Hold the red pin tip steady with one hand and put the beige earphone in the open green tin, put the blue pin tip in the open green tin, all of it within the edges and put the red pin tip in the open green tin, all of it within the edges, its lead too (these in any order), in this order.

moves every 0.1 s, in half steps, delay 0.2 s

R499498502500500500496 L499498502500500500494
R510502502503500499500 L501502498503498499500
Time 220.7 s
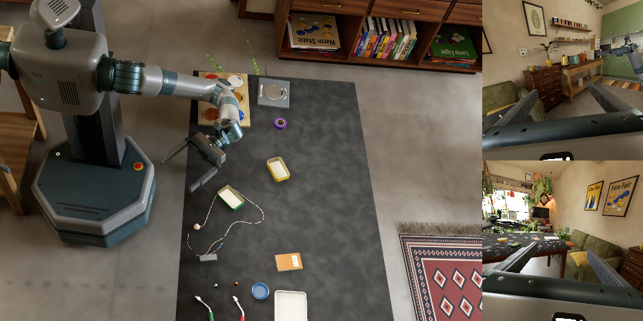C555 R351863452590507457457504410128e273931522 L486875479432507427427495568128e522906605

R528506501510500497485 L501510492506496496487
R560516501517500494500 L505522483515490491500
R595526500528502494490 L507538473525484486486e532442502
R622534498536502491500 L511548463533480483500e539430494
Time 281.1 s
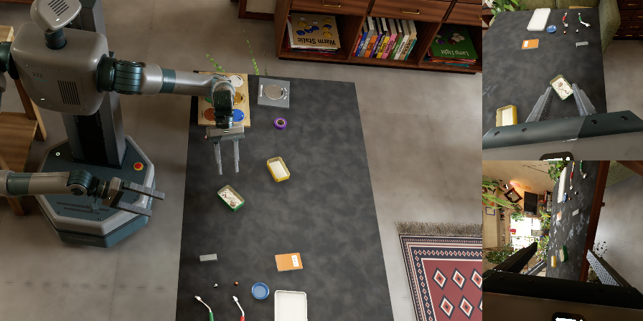C555 R472904468594534493466594503128e325893482 L533905506515579440403500477050e519905612

hold
hold
hold
hold
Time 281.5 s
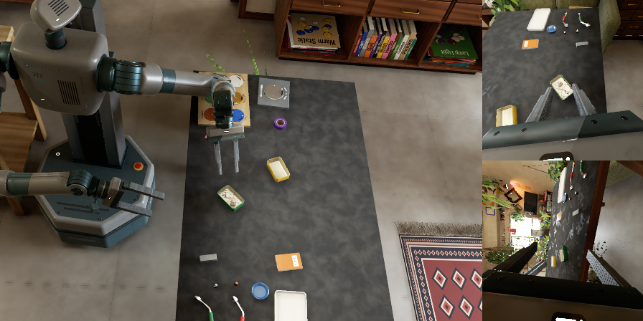C555 R472904468594534493466594503128e325893482 L533905506515579440403500477050e519905612

hold
hold
hold
hold
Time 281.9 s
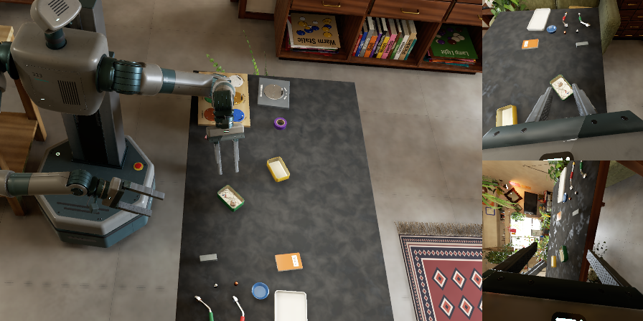C555 R472904468594534493466594503128e325893482 L533905506515579440403500477050e519905612

hold
hold
hold
hold
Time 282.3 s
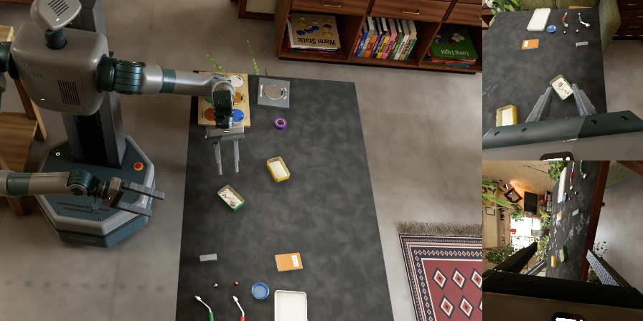C555 R472904468594534493466594503128e325893482 L533905506515579440403500477050e519905612

hold
hold
hold
hold
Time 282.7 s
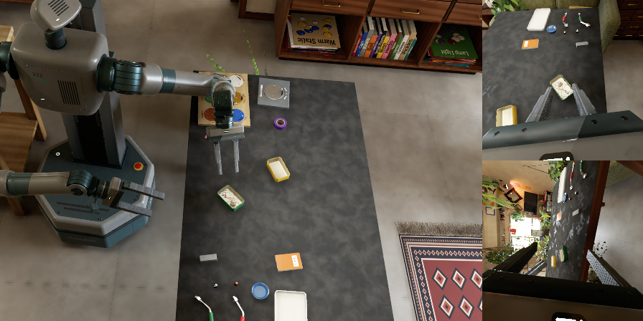C555 R472904468594534493466594503128e325893482 L533905506515579440403500477050e519905612

hold
hold
hold
hold
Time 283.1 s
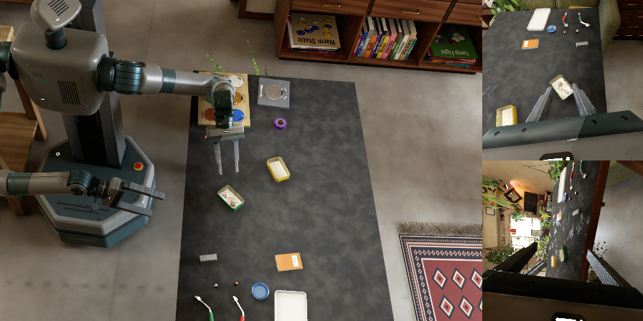C555 R472904468594534493466594503128e325893482 L533905506515579440403500477050e519905612

hold
hold
hold
hold
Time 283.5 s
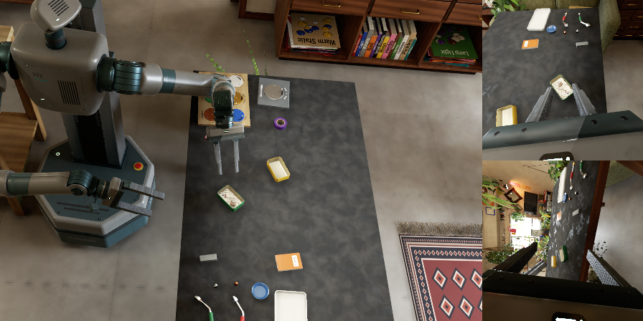C555 R472904468594534493466594503128e325893482 L533905506515579440403500477050e519905612

hold
hold
hold
hold
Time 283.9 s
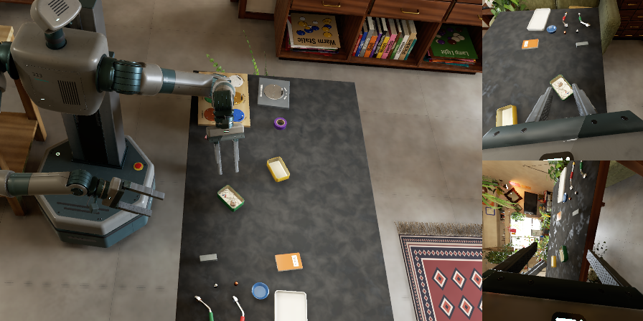C555 R472904468594534493466594503128e325893482 L533905506515579440403500477050e519905612

hold
hold
hold
hold
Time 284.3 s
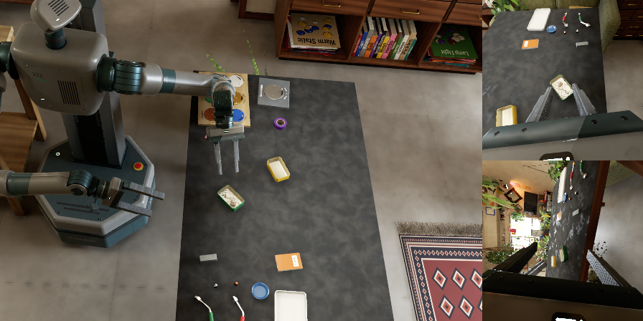C555 R472904468594534493466594503128e325893482 L533905506515579440403500477050e519905612

hold
hold
hold
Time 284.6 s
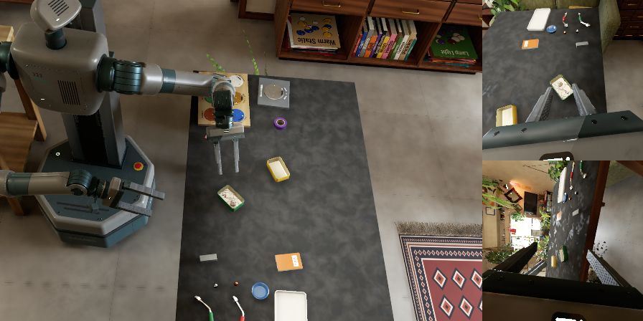C555 R472904468594534493466594503128e325893482 L533905506515579440403500477050e519905612

hold
hold
hold
hold
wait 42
done
